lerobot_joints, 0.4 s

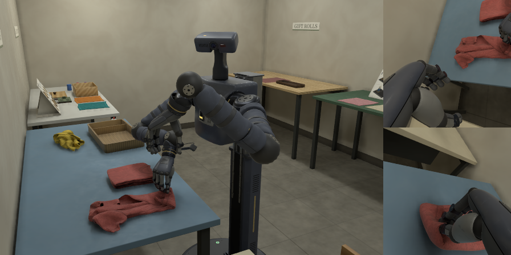R joints 51 22 -87 125 -163 75 -123, 369 78 63, 10 9 -99, 72 68 13, 0, tips 15 39 125, 21 52 126, 5 52 127, -12 47 122, -28 49 109. L joints 72 60 -31 91 97 -106 -27, 494 365 361, -5 8 -100, -54 84 10, 60, tips 15 -9 124, 21 -84 126, 4 -85 125, -12 -85 121, -26 -83 111. Torso joints 694. Base. Camera 905 1227 724, -48 -83 -30, -87 50 -1
{"right_j1.pos": 51.0, "right_j2.pos": 21.6, "right_j3.pos": -86.6, "right_j4.pos": 124.8, "right_j5.pos": -163.5, "right_j6.pos": 74.7, "right_j7.pos": -123.1, "right_grip.pos": 0, "right_thumb_x.pos": 14.9, "right_thumb_y.pos": 39.3, "right_thumb_z.pos": 125.1, "right_index_x.pos": 21.1, "right_index_y.pos": 52.3, "right_index_z.pos": 126.2, "right_middle_x.pos": 4.7, "right_middle_y.pos": 51.8, "right_middle_z.pos": 127.0, "right_ring_x.pos": -12.2, "right_ring_y.pos": 47.2, "right_ring_z.pos": 121.8, "right_little_x.pos": -28.0, "right_little_y.pos": 48.9, "right_little_z.pos": 109.5, "left_j1.pos": 71.8, "left_j2.pos": 60.5, "left_j3.pos": -30.6, "left_j4.pos": 90.7, "left_j5.pos": 97.1, "left_j6.pos": -105.9, "left_j7.pos": -27.0, "left_grip.pos": 63, "left_thumb_x.pos": 15.1, "left_thumb_y.pos": -9.3, "left_thumb_z.pos": 124.4, "left_index_x.pos": 21.0, "left_index_y.pos": -84.3, "left_index_z.pos": 125.6, "left_middle_x.pos": 4.3, "left_middle_y.pos": -84.6, "left_middle_z.pos": 125.3, "left_ring_x.pos": -12.2, "left_ring_y.pos": -84.7, "left_ring_z.pos": 121.5, "left_little_x.pos": -26.2, "left_little_y.pos": -83.0, "left_little_z.pos": 110.8, "t1.pos": 694.2, "forward.pos": 0.0, "left.pos": 0.0, "turn_left.pos": 0.0}

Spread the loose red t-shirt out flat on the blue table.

{"right_j1.pos": 49.8, "right_j2.pos": 20.0, "right_j3.pos": -88.1, "right_j4.pos": 124.8, "right_j5.pos": -164.3, "right_j6.pos": 77.4, "right_j7.pos": -121.9, "right_grip.pos": 0, "right_thumb_x.pos": 20.7, "right_thumb_y.pos": 80.9, "right_thumb_z.pos": 101.5, "right_index_x.pos": 18.6, "right_index_y.pos": 26.1, "right_index_z.pos": 113.2, "right_middle_x.pos": 5.3, "right_middle_y.pos": 37.1, "right_middle_z.pos": 118.8, "right_ring_x.pos": -12.2, "right_ring_y.pos": 47.8, "right_ring_z.pos": 121.8, "right_little_x.pos": -27.9, "right_little_y.pos": 48.8, "right_little_z.pos": 109.5, "left_j1.pos": 71.8, "left_j2.pos": 60.5, "left_j3.pos": -30.6, "left_j4.pos": 90.7, "left_j5.pos": 97.1, "left_j6.pos": -105.9, "left_j7.pos": -27.0, "left_grip.pos": 63, "left_thumb_x.pos": 15.2, "left_thumb_y.pos": -9.0, "left_thumb_z.pos": 124.4, "left_index_x.pos": 20.9, "left_index_y.pos": -85.0, "left_index_z.pos": 125.6, "left_middle_x.pos": 4.2, "left_middle_y.pos": -84.2, "left_middle_z.pos": 125.2, "left_ring_x.pos": -12.2, "left_ring_y.pos": -84.5, "left_ring_z.pos": 121.4, "left_little_x.pos": -27.1, "left_little_y.pos": -86.4, "left_little_z.pos": 108.7, "t1.pos": 694.2, "forward.pos": 0.0, "left.pos": 0.0, "turn_left.pos": 0.0}
